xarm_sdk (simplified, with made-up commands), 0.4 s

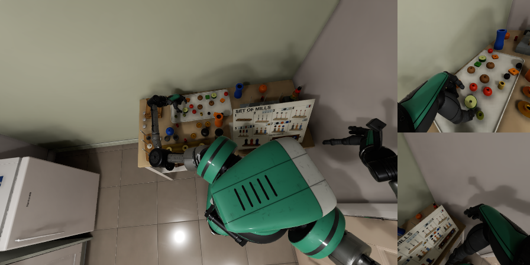R 328 -108 439, 16 52 -84, 87 -47 -13, 96, tips 15 -12 123, 21 106 124, 4 106 125, -13 107 122, -28 104 102. L 249 615 46, 9 -45 -89, -98 -21 0, 36, tips 15 -11 124, 15 -82 125, 6 -43 74, -10 -40 66, -21 -39 60. Base. Camera -104 110 1070, 24 28 -93, 59 -80 -9
right.set_servo_cartesian([328.0, -108.1, 438.7, -171.3, -32.1, 56.8])
right.set_gripper_position(850)
right.move_thumb(15.0, -12.0, 123.1)
right.move_index(21.1, 105.6, 124.2)
right.move_middle(3.9, 106.3, 125.3)
right.move_ring(-12.5, 106.7, 121.6)
right.move_little(-28.2, 104.4, 102.2)
left.set_servo_cartesian([248.6, 615.1, 46.0, 179.8, -27.3, -77.6])
left.set_gripper_position(321)
left.move_thumb(15.4, -11.4, 124.3)
left.move_index(15.3, -82.2, 125.1)
left.move_middle(6.0, -43.1, 74.0)
left.move_ring(-10.0, -40.2, 66.4)
left.move_little(-21.1, -38.8, 60.0)
base.move(0.0, 0.0, 0.0)

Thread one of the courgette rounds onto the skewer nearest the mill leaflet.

right.set_servo_cartesian([328.0, -108.3, 438.7, -171.3, -32.2, 56.8])
right.move_thumb(14.9, -12.0, 123.1)
left.set_servo_cartesian([246.6, 605.0, 46.9, 179.8, -27.3, -88.4])
left.move_thumb(15.3, -11.5, 124.3)
left.move_index(15.3, -82.2, 125.0)
left.move_middle(6.0, -43.2, 74.1)
left.move_ring(-10.0, -40.3, 66.3)
left.move_little(-20.7, -38.7, 60.0)
base.move(0.1, -0.1, 0.0)
